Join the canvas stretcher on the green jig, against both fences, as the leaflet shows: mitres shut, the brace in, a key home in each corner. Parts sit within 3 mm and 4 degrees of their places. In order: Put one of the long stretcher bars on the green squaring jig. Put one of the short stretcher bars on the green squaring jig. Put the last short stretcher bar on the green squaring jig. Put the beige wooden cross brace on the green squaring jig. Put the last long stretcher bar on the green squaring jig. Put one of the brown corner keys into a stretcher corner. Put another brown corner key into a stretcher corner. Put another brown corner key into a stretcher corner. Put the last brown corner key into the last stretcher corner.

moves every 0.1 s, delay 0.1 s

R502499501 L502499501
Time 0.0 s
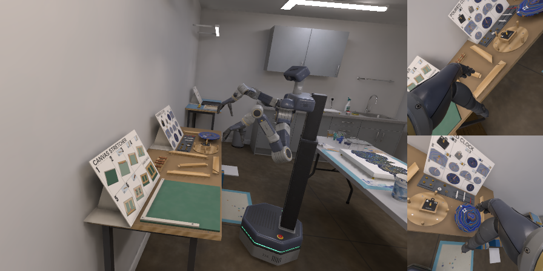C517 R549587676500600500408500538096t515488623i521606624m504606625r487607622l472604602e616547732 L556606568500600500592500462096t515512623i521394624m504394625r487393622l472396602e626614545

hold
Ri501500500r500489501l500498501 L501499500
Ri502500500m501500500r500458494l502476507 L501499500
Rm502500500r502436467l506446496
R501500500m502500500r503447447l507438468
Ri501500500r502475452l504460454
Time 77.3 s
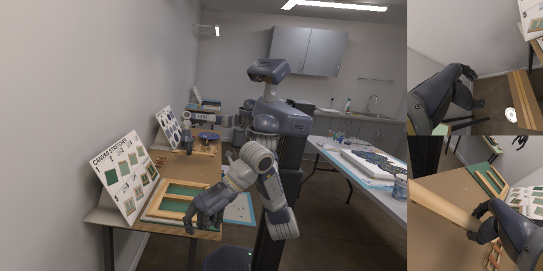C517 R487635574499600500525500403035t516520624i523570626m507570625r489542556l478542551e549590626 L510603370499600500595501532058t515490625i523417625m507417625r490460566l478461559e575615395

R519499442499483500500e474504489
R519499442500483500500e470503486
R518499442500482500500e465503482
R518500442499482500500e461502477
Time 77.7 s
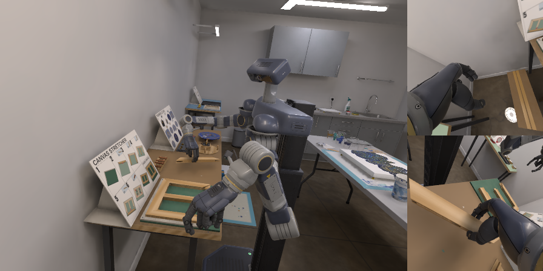C517 R496635549499600500550501413035t516520624i523570626m506570625r489542556l478542551e538591621 L510603370499600500595501532058t515490625i523417625m507417625r490460566l478461559e574615395

R518500442499482499500e459502473
R518499442499483500500e458501467
R518499442500483500500e458500461
R519499442500482500500e458498454
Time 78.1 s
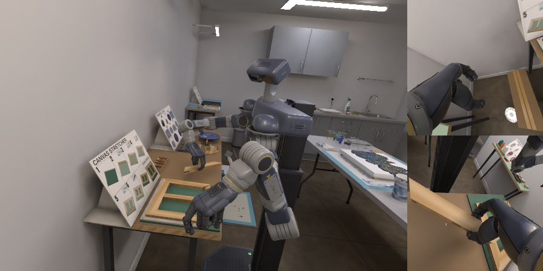C517 R504636524500600500571500430035t516520624i523570626m506570625r489542556l478542551e521592609 L510603370499600500595501532058t515490625i523417625m507417625r490460566l478461559e575615395

R518499442499482500500e461498448
R518499442499483500500e466498444
R518499443499483500500t501522495i499489497e471496439
R518499443499482500500e477496435
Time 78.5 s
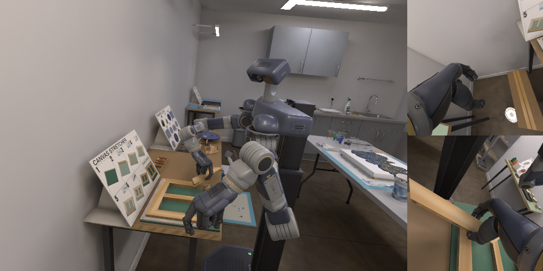C517 R513636498500600500587500451035t516520624i523570626m506570625r489542556l478542551e505591585 L510603370499600500595501532058t515490625i523417625m507417625r490460566l478461559e575615395

R518500443499482500500e484496432
R519500445499483501500e491494432
R517501449499484501500e497492435
R515502453499486500500
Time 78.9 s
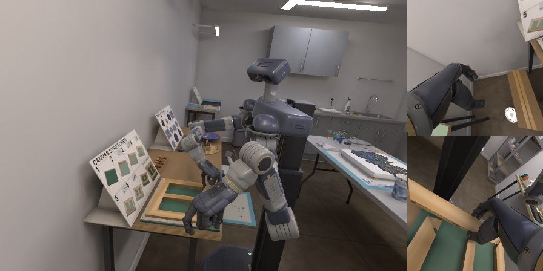C517 R521636474500600500597500476035t515520624i523570626m506570625r489542556l478542551e498589556 L510603370499600500595501532058t515490625i523417625m507417625r490460566l478461559e575615395

R513507461500488500500
R511512471500491501500
R506515485499495501500
R502514496
